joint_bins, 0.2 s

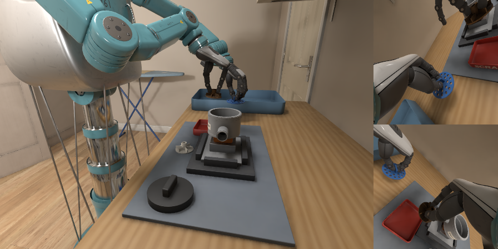R joints 41 2 -68 94 3 -93 67, 429 51 167, 0 0 -100, 100 1 0, 50, tips 18 24 125, 17 51 125, 5 127 121. L joints 64 51 -98 90 53 -18 22, 494 216 105, 9 -7 -99, -78 61 -11, 0, tips 16 -39 124, 22 -54 125, 4 -54 125. Torso joints 474. Base. Camera 488 -627 298, -22 91 -35, 97 23 -2

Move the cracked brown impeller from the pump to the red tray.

122 125 117 105 121 151 139 124 128 128 128 128 128 128 128 128 128 128 128 128 127 128 129 128 0 128 128 128 128 128 128 128 128 128 129 128 128 128
